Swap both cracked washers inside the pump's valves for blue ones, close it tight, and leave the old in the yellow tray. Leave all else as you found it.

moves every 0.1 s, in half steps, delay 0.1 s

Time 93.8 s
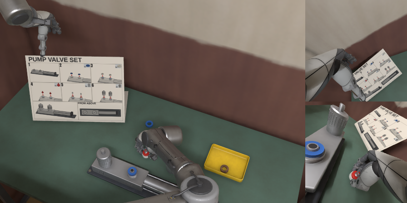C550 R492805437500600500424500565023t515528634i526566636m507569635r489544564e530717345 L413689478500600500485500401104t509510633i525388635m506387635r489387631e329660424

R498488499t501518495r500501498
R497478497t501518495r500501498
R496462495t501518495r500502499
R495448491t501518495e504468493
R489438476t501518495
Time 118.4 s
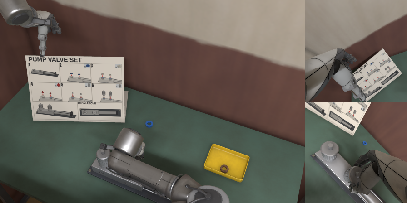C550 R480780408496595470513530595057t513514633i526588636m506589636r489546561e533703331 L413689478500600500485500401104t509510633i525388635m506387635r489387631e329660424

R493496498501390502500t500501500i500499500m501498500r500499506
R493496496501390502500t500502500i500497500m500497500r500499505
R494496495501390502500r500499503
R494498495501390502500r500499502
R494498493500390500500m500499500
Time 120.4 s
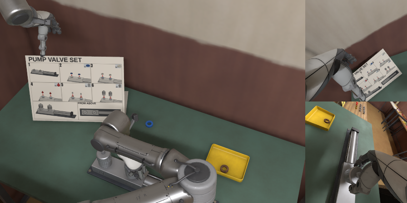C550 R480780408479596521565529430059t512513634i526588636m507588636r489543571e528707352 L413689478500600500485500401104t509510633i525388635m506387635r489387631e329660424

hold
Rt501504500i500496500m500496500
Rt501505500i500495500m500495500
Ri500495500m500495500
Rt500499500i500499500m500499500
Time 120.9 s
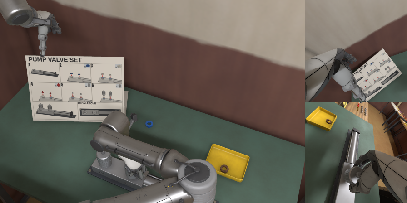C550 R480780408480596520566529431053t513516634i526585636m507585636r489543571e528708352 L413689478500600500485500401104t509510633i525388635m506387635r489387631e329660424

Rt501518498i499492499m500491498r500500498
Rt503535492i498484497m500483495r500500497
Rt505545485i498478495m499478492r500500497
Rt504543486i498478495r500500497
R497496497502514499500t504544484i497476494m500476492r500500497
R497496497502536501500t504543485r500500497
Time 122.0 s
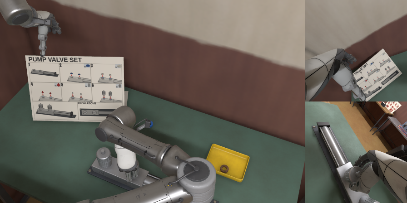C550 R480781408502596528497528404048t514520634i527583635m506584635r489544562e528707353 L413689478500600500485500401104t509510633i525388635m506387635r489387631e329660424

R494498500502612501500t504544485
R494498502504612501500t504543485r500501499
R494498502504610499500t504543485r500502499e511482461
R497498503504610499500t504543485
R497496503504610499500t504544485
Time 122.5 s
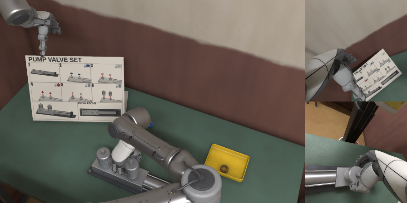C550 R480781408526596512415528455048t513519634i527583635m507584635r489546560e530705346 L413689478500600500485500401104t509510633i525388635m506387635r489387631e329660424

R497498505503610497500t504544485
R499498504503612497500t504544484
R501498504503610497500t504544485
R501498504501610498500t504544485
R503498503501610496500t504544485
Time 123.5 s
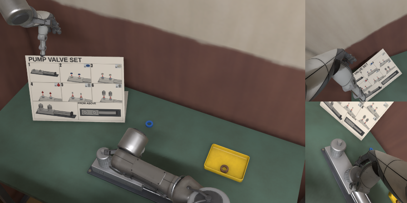C550 R480781408497596472506528596047t513520634i527583635m507584635r489547560e533702329 L413689478500600500485500401104t509510633i525388635m506387635r489387631e329661424

R502496499496582499500t504543484
R500498500497536497500t504543484
Rt504544484
Rt504544484
R498498499500500500500t504544485
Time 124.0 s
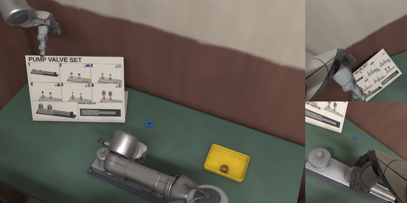C550 R480781408486596477550527582047t513519634i526583635m506583635r489547560e533706333 L413689478500600500485500401104t509510633i525388635m506387635r489387631e329660424

Rt503544485
Rt503544484
Rt503544484
Rt503544484
R498498499500500500500t503544484
Rt503543485
Rt503543485
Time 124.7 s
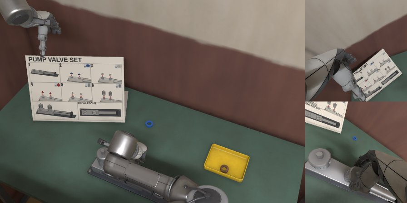C550 R480781408486597478551526582047t514520634i526583635m506583635r489547560e533707332 L413689478500600500485500401104t509510633i525388635m506387635r489387631e329660424

Rt503543485
Rt501529492i498484497m501485496
R500496500494498502500t500507499i499496499m500496499
R500496500493496504500t500499500i500501500m500501500
R500496500494494502500
R498496499498486501500t500501500i500501500m500501500
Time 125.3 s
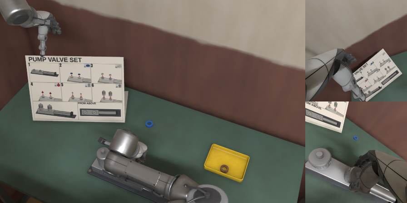C550 R480781409485596476549528583051t513516634i526584635m505584635r489547560e533706333 L413689478500600500485500401104t509510633i525388635m506387635r489387631e328660424

R498496499498468501500t500501500i500501500m500501500
R496498499498446501500t500499499i500504500m500504500
R493498498500418500500t499495499i500506500m501506500r500498504
R493498498500398500500t499496500i499504500m501504500r500497507
R493498498501392502500t500498501i499501500m501501500r500497507
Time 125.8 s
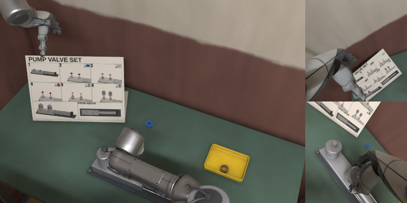C550 R480781408500595470501530595060t512513633i526589635m506590635r489546562e533703331 L413689478500600500485500401104t509510633i525388635m506387635r489387631e329660424

R493498496501390502500t500501501i499498500m500498500r500499506
R493496496501390502500t500502500i500498500m500498500r500500504
R494496495500390500500r500500503
R494498495500390500500t500501500
R494498493498390501500
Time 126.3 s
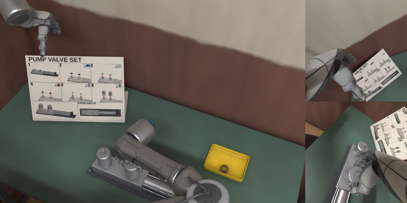C550 R480781408526595486418530549059t512513634i526588635m506588635r489544571e533700333 L413689478500600500485500401104t509510633i525388635m506387635r489387631e328660424

R496498493498390501500
R498496492498390501500e491514547
R498498492498390501500e488514551
R498498494498390499500
R500498494498390499500
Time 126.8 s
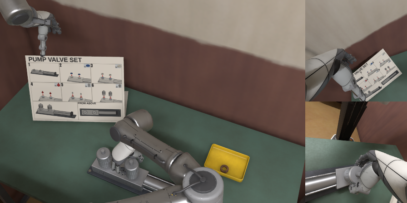C550 R480781408525596515417529453058t513514634i526588635m506588635r489543571e531703343 L413689478500600500485500401104t509510633i525388635m506387635r489387631e329660424

R500498494498390499500
R501498496499390498500
R503498495499390498500
R503498497499390496500e491506526
R504498499499390496500
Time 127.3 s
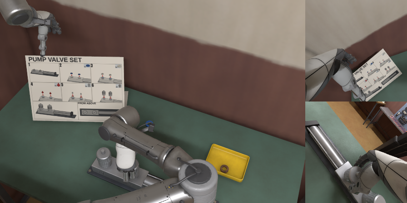C550 R480781408499596530500530404058t513514634i526588635m506588635r489543571e529707351 L413689478500600500485500401104t509510633i525388635m506387635r489387631e328660424

R502498499499390498500
R500500500499404498500
R499498498501446498500
R497498497
hold
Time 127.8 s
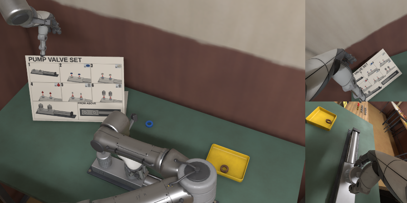C550 R480781408479596521566529431058t513514634i526588635m506588635r489543571e528707352 L413689478500600500485500401104t509510633i525388635m506387635r489387631e328660424

hold
R498498499500500500500t500502500i500498500m500497500
Rt501505500i500495500m500495500
Ri500495500m500495500
Rt501504500i500495500m500495500
Rt501511499i499495500m500495499
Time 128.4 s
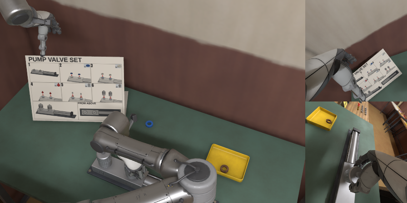C550 R480781408479596521566529431052t513516634i526584635m506585636r489543571e528707352 L413689478500600500485500401104t509510633i525388635m506387635r489387631e328660424

Rt502528494i499487498m500487496r500500497
Rt504543486i498480495m500480493
Rt504544485i498478495m500479493r500500497
R499496498500506500500t505545484i497476494m499477492r500500497
R499496498500528500500t504544485r500500497
R497498497502554501500t504544484m499476492r500500497
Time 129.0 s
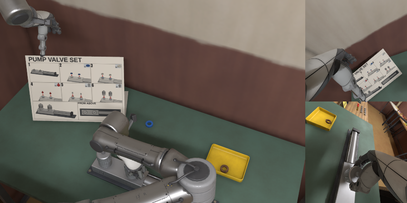C550 R480781408481596521565528430047t513519634i526583635m507584635r489544567e528707353 L413689478500600500485500401104t509510633i525388635m506387635r489387631e328660424

R494498495502582501500t504544484r500501497
R494498495502604501500t504544484r500501497
R493498498502610501500t504544484r500501497e505494494
R493498498502610501500t504544484r500501498
R494498500502612501500t504544484r500501498
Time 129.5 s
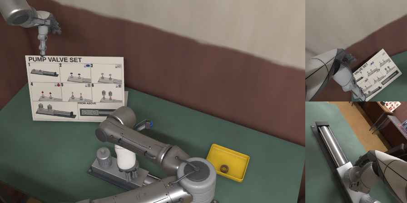C550 R480781408502596528496529404048t513519634i525583635m506584635r489545562e528707353 L413689478500600500485500401104t509510633i525388635m506387635r489387631e328660424

R494498502502612501500t504544485r500501499
R494498502504612501500t504544484r500501499
R494498502504612499500t504544484e510482464
R497498503504612499500t504544484
R497498505504612499500t504544485
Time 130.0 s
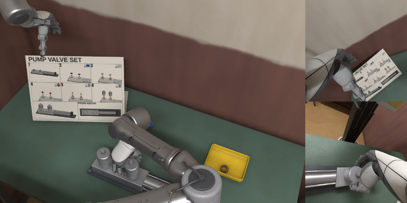C550 R480781408526596512415529457048t513519634i525583635m506584635r489546560e530704345 L413689478500600500485500401104t509510633i525388635m506387635r489387631e328660424

R499498504504610499500t503544485
R499498504503610497500t503544485
R501498504501610498500t503544484
R501498504501610498500t503544485i498476495
R502498501501610496500t503544485
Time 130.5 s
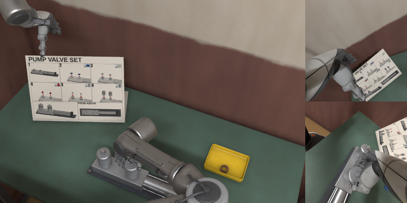C550 R480781408523596483421529554048t513519634i526583635m506583635r489546560e532700334 L413689478500600500485500401104t509510633i525388635m506387635r489387631e328660424

R502498501499610496500t503544485
R502498501499612498500t503544484
R504498499499612496500t503544484e500524513
R504496499497610497500t503544484
R502496499498596499500t503544484
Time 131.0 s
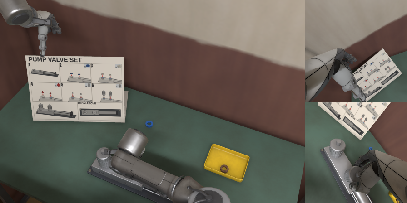C550 R480781408496596472509528596047t513519634i526583635m506583635r489546560e533703329 L413689478500600500485500401104t509510633i525388635m506387635r489387631e328660424

R500496500498556499500t503544484
Rt503544484
R498496501t503544484
Rt503544484
Rt501530492i498485497m500485496
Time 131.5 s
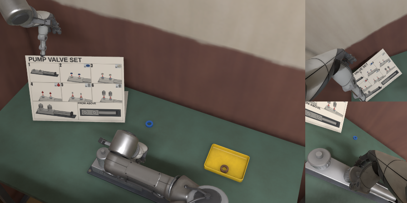C550 R480781408485596477550528582047t513519634i526583635m506583635r489546560e533707333 L413689478500600500485500401104t509510633i525388635m506387635r489387631e329660424

Rt500507499i500496499m500496499
R498496501496498501500t500499500i500501500m500501500
R498496501496494501500
R498496499498484501500t500501500i500501500m500501500
R497498497498466501500t500501500i500501500m500501500
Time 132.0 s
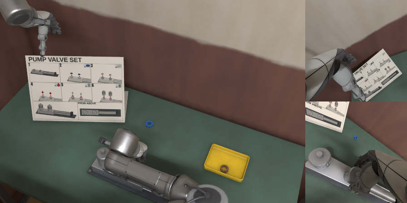C550 R480781409486596475547529583052t513515634i526584635m506584635r489546560e533707333 L413689478500600500485500401104t509510633i525388635m506387635r489387631e329660424

R495498497498446501500t500499499i500504500m500504500
R494498500500420500500t499495499i500507500m500507500r500498504
R493498498500400500500t499495500i499506500m501506500r500497507
R493498496501392502500t500498500i499502500m501502500r500497507e499474498
R493498496501390502500t500501501i499498500m501499500r500499506
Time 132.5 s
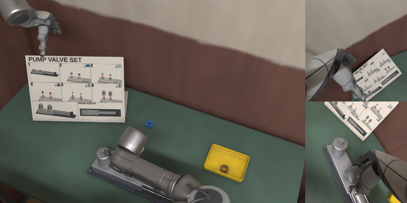C550 R480781408506595471481530594064t512511633i526591635m506591635r489544565e533702330 L413689478500600500485500401104t509510633i525388635m506387635r489387631e329660424

R495496497501390502500i500497500m500498500r500500504
R494498495500392500500t500502500m500498500
R494498493500390500500m500498500r500500502
R494498493498390501500t500501500i500499500
R496496493498390501500
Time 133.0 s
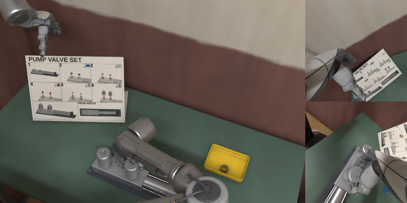C550 R480781408528596492409530530059t513514634i526589635m507588635r489543571e532700335 L413689478500600500485500401104t509510633i525388635m506387635r489387631e328660424

R498496492498390501500
R498498492498390499500
R500498494498392499500e488516550 Le506506500
R500498494498392499500
R500498494498390499500
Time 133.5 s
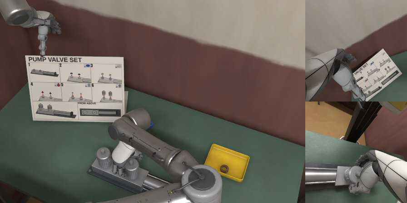C550 R480781408521596520428530437058t513514634i526588635m507588635r489543571e530703345 L413689478500600500485500401104t509510633i525388635m506387635r489387631e328660424

R503498495499390498500
R503498497499390498500
R503498497499390496500
R503498497499390496500e493504519
R502498499499390498500
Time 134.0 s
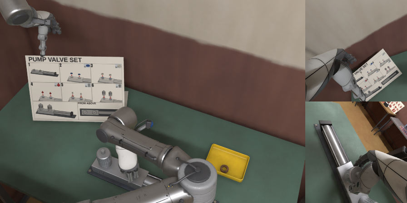C550 R480781408493595529520530407058t513514634i526588635m507588635r489543571e528707352 L413689478500600500485500401104t509510633i525388635m506387635r489387631e329660424

R500498500499404498500
R499498498501446498500
hold
hold
Ri500499500m500499500
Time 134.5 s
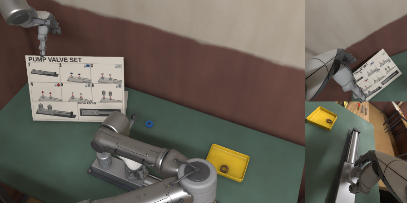C550 R480781408479596521566530431058t513514634i526588635m507588635r489543571e528707352 L413689478500600500485500401104t509510633i525388635m506387635r489387631e329660424

Rt501504500i500496500m500496500
Ri500495500m500495500
Rt501505500i500495500m500495500
Rt500503500i500499500m500498500
Rt501521497i499491499m500491498r500501498
Rt503537490i498482497m499483495r500500497
Rt505545485i498477495m499478493r500500497
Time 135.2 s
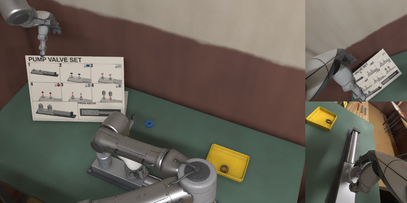C550 R480781408480596521566529431050t513518634i526584636m507585635r489544570e528707352 L413689478500600500485500401104t509510633i525388635m506387635r489387631e329660424

Rt504543486r500500497
R497498497500516500500t504544484i497475494m500476492r500500497
R497498497501540502500t504544484r500500497
R496498495502568501500t504543484r500500497
R494498495502594501500t504543485r500501497
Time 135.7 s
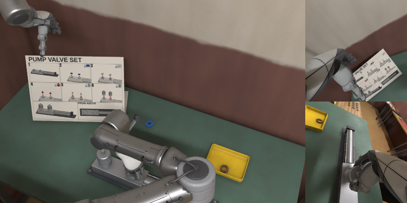C550 R480781408485596524550528418048t514520634i526584635m506584635r489543565e528707353 L413689478500600500485500401104t509510633i525388635m506387635r489387631e329660424

R493498496502608501500t504543485r500501497
R493498498502612501500t504543485r500501497e505492488 Le502504501
R493498498502610501500t504544484r500501498
R492498500504610501500t504543485
R494498502504610501500t504543484r500502499
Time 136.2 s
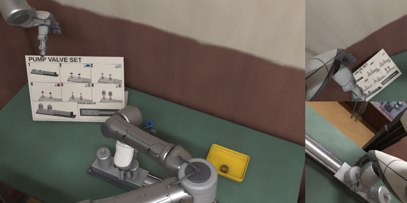C550 R480781408514596524456528415048t514520634i526583635m506584635r489545561e529706352 L413689478500600500485500401104t509510633i525388635m506387635r489387631e329660424

R494498502504610501500t504544484
R495498504504610499500t504543485e510480464
R495498506504610499500t504543485
R497498505504610499500t504543485
R499496504503610497500t504544485
